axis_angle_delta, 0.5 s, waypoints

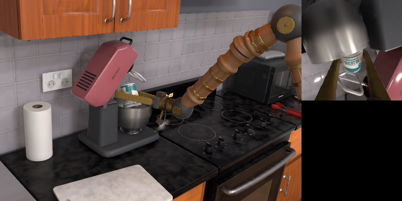R 1001 182 227, 98 17 -8, -15 98 16, 87. Camera -184 1186 806, 66 -66 -36, -68 -73 8

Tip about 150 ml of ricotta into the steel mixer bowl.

position: 2.3 2.4 3.8; rotation: 0.70 -0.46 -0.54 0.2; gripper: 7.6
